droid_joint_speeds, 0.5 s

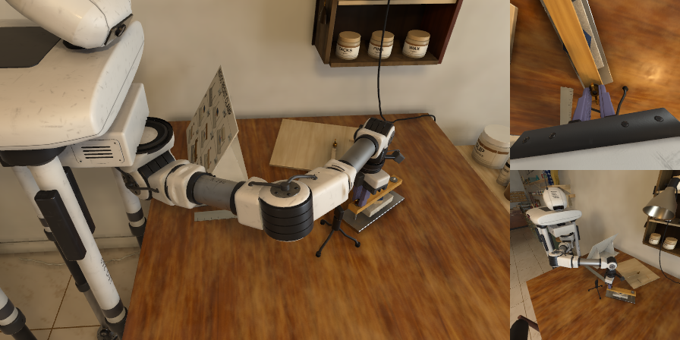R joints 41 102 -94 94 -78 85 24, 778 56 893, 0 1 -100, 46 -89 -1, 15. Torso joints 584. Base. Camera 444 -659 1616, 4 76 -65, 100 -5 0

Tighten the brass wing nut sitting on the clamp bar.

[-0.01, 0.04, -0.04, 0.00, 0.04, -0.04, 0.65, 1.00, 0.000, 0.000, 0.000, 0.000]
